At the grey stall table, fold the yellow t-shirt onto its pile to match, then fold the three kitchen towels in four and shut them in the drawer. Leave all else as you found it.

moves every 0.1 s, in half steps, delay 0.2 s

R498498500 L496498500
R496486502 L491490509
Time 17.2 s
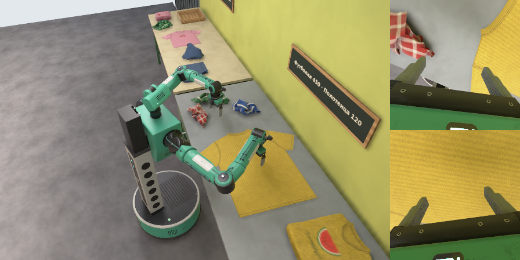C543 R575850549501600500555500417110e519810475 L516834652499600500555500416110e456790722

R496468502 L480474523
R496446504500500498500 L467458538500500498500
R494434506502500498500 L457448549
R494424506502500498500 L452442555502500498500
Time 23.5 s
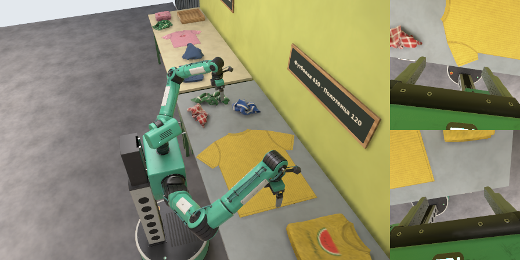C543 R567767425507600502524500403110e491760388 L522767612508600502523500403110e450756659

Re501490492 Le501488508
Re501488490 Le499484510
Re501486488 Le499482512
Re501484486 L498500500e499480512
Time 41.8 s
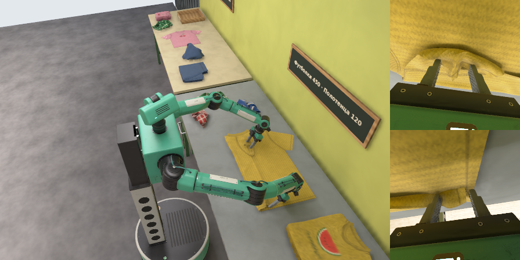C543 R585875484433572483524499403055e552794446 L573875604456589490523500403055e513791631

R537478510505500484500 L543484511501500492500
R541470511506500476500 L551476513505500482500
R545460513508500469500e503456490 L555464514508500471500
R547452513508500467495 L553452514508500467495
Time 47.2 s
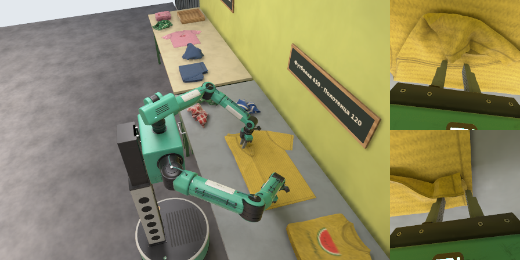C543 R579876482475597494523500403040e544780417 L562876602475597494523500403030e501782648

R527498508 L547498513502500494500e526506468
R527498508 L547498513502500494500
R526498506 L547498513501500492500
R524500506 L547500513502500494500
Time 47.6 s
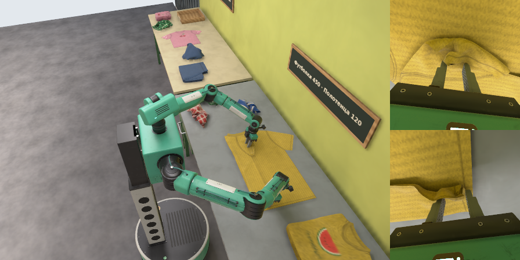C543 R585875483474597494523500403040e546781421 L572876604479598495523500403030e505784644

R526498506 L547498513502500494500
R526498506 L547496513502500494500
R527496508 L547498513503500492500
R525498508 L547498513503500492500
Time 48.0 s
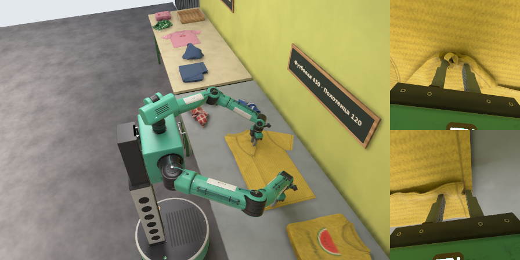C543 R591876484474596494523500403040e547783425 L583876607483598496523500403030e509786638

R526498506 L545498513502500494500
R526498506e510504533 L547498513502500494500
R527498508 L547498513502500494500
R527498508 L547498513501500492500
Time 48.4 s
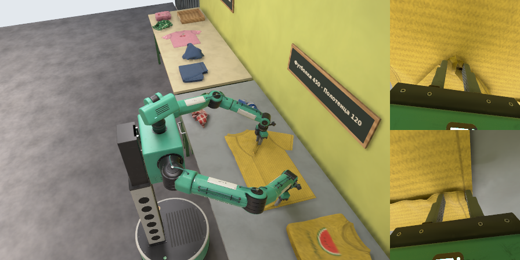C543 R597876486474596494523500403040e549784429 L593876609487599497523500403030e513789631

R527488508500500496500 L541488511503500492503
R531470508501500490500 L533470510503500492500
R531448508503500484500 L525446508503500490503e511472485
R524428506505500480500 L517426507503500490500
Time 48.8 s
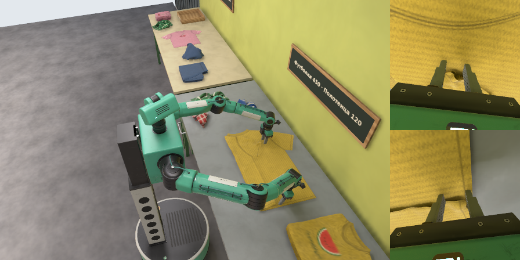C543 R603874487476597494523500403040e551784434 L603875611492600498523500403033e517792621

R519418507504500478500 L508416503503500490504
R514418505504500478500e492452476 L502418500501500492500
R508440503505500484500 L498440500
R502470502 L498470500
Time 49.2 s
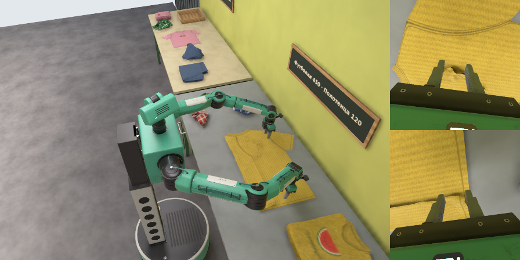C543 R608860489490599497523499403040e550777430 L607860612499600500523501403040e517783623

R500494500 L498494500
hold
hold
hold
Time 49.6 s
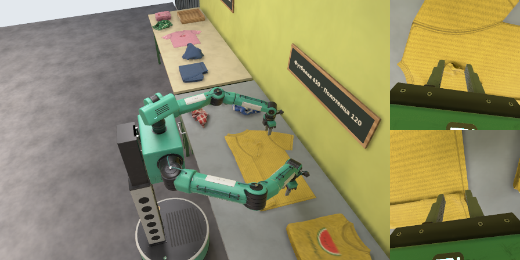C543 R609855489495600499523500403040e548772427 L607855612500600500524500403040e516779626

L494496500
R494496500 L492496501
hold
hold
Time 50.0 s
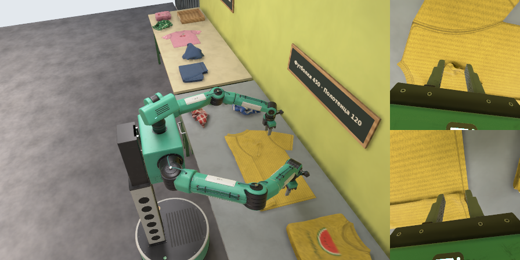C543 R609855489495600499523500403040e548772427 L607855612500600500524500403040e516779626

L496498500
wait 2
B505500500
B514500500
B525500500
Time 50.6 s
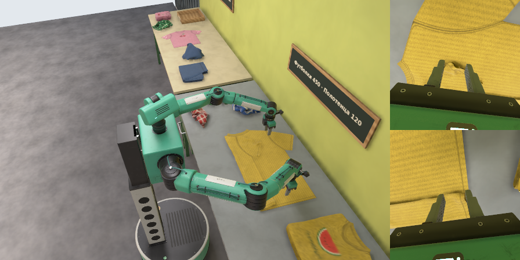C543 R609854489495600499523500403040e548772426 L606855613500600500524500403040e516779627

B534500500
B541500500
B546500500
B548500501
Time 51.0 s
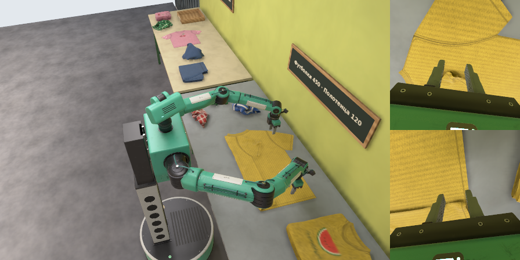C543 R620855492495600499523500403040e557772429 L617855615500600500523500403040e525779628

R496494500 B549500501
B547500500
B543500500
B536500500
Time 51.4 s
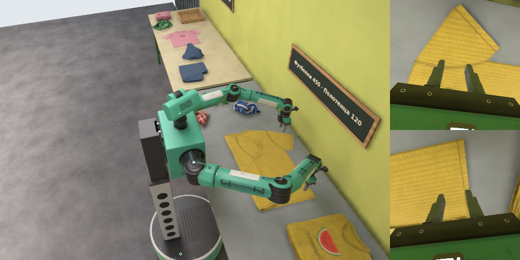C543 R639854497495600499523500403040e576772433 L636855620500600500524500403040e543779633

B527500500
B517500500
hold
hold
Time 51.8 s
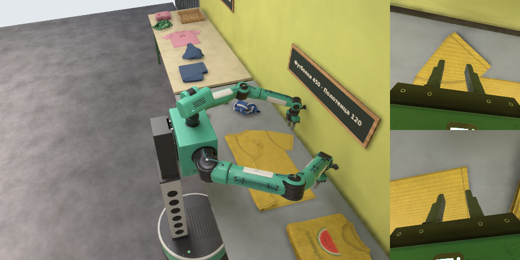C543 R653855500495600499523500403040e591772437 L650855623499600500524500403040e558778637

hold
hold
hold
R500512502498500504500 L500512500
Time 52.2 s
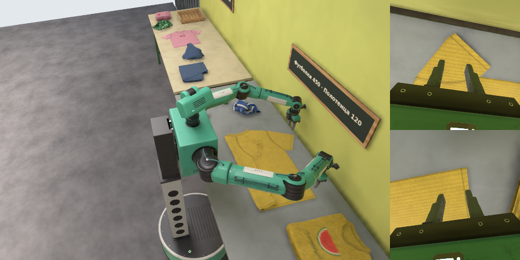C543 R653854500495600499523500403040e592772437 L650854623500600500524500403040e560778638

R498522500498500506500 L498524498500500498500
R500536500499500510500 L500540496
R500546500497500512500 L502548496
R502552500495500514500 L504556496502500496500
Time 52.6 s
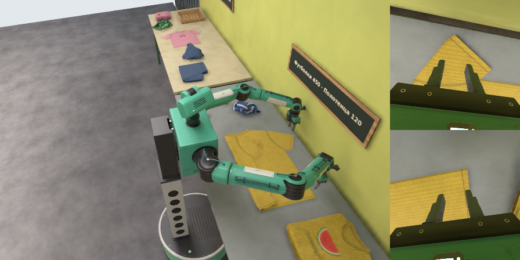C543 R654858500492600498523500403040e593774439 L651858623500600500524500403040e560780637

R502554500495500514500 L504556498
R500552500497500514500 L502556496
R500550500497498512500e510538555 L502552494500500498500
R500538498497498508500e507534546 L500540496500502496500
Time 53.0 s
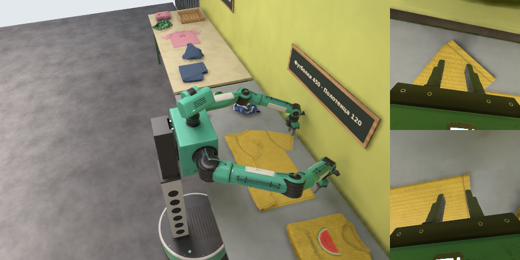C543 R654869500481598496523500403040e595782446 L652870623502600501524500403040e561787634

R500524500498500506500e502526534 L498526498
R498510500 L496510500
hold
hold
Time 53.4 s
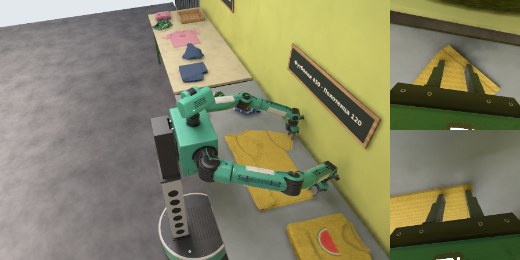C543 R655877500475597494523500403040e597788453 L653878622503600500523500403040e562793630

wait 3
R498498500
R500498500
hold
hold
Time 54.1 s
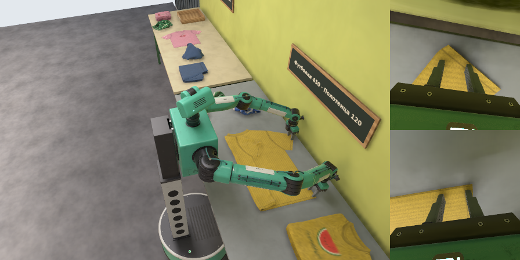C543 R655877500475597494523500403040e597788454 L653878622503600501523500403040e562794630

hold
R496500500 L496498500
R496502498 L496502500
R496504498 L496504500
R496504500 L496504500
R496504500 L496504500
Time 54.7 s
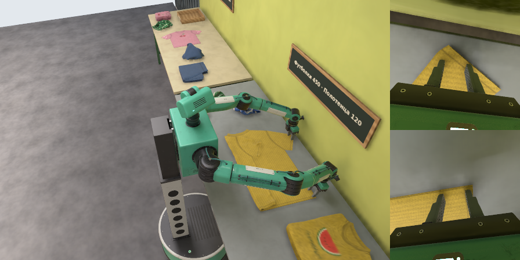C543 R655877500475597494523500403040e597789454 L653878622503600500523500403040e562794630

R494504500 L496504500
L496504500
L496504500
L496504500
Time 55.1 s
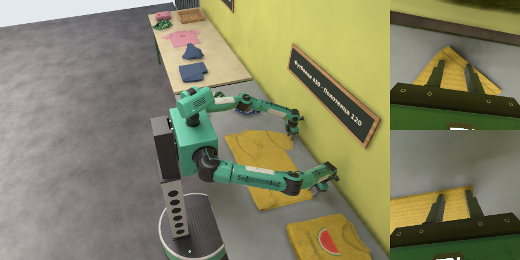C543 R655878500475597494523500403040e597789454 L653880622503600500523500403040e562795629

R496504500
R496506500500500500497 L496504500500500500497
R496504502
R494504504500500502492 L494504502500500500494
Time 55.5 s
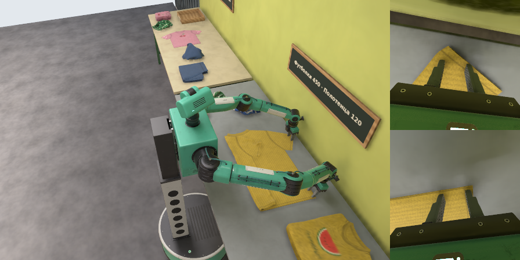C543 R655878500475597494523500403040e597789454 L653880622503600500523500403040e562796628

R494504506
R494504506500500500495 L494506504500500500494
hold
R496504504500500500495 L494504504500500500495
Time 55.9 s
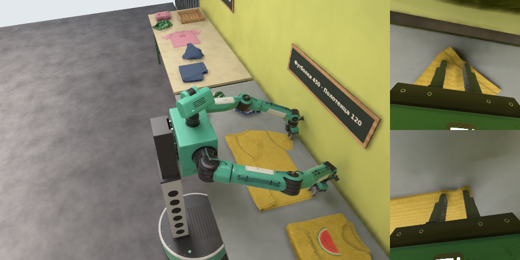C543 R655878500475597494523500403031e597789455 L653880622503600500523500403032e562796628

R494504506
R494504506500500502494 L494504504502500500495
R494504506
R496504506500500500495 L494504504500500500495
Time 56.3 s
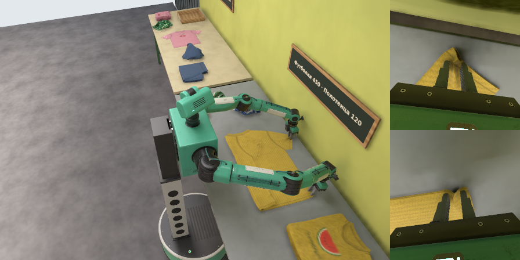C543 R654878501475597494523500403022e597789455 L653880622503600500523499403021e562796629

R494504506
R494504504500500500497 L494504504500498500497
R496504504
R496504506500500500495 L496504504500500500495
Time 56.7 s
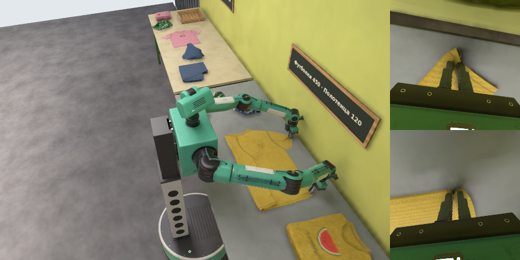C543 R654878502475597494523500403011e597789456 L652880623504600500523500403011e562796629

R494506506 L494504506
R494504504
hold
R496504502 L496506502
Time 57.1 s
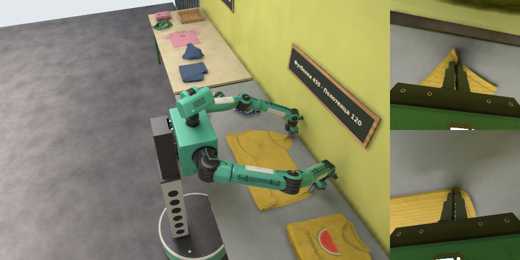C543 R654878503475597494523500403003e597789456 L652880623504600500523499403004e561796629

hold
L496504502
hold
hold
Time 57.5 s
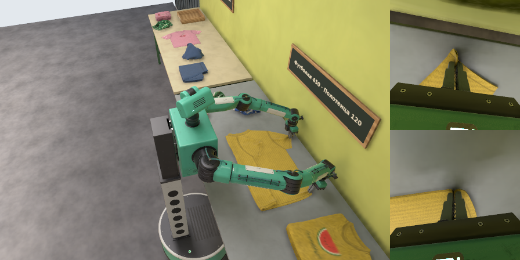C543 R654878503475597494523500403003e597789457 L652880623503600500523500403004e561796629

R496500502502500498500 L492490503502500498500
R494492500504500494500 L490476501504500494500
R490484499503500488500 L486458499503500490500
R488476497505500486500 L480446495503500490500
R486472497505500484500 L474436494503500488500
